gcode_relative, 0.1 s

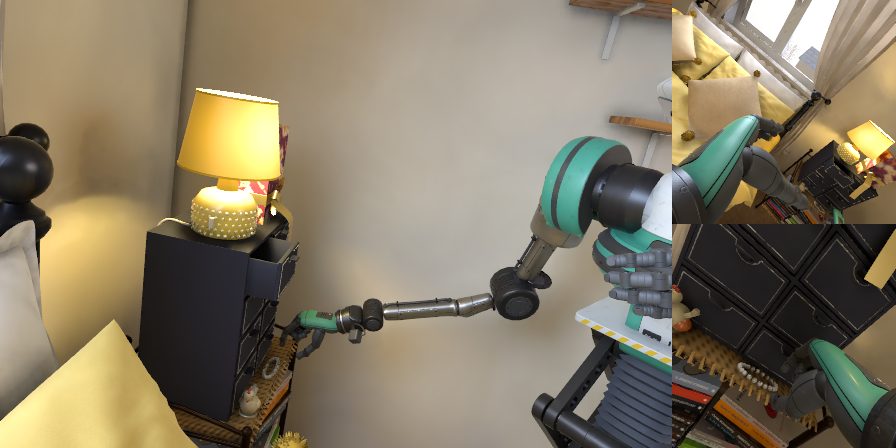R 369 -637 60, 31 -31 -90, 63 -64 44, 21, tips 15 21 124, 15 72 125, 6 43 74, -10 41 66, -21 39 60. L 421 58 570, 4 -94 -33, -100 -5 2, 96, tips 15 12 123, 21 -106 124, 4 -106 125, -13 -107 122, -28 -104 102. Camera 1033 268 701, -61 -75 -26, -79 59 17

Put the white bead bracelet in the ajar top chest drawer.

T1 G91 G1 X2.6 Y-1.7 Z-5.6 A0.0 B0.0 C0.0 S21.2
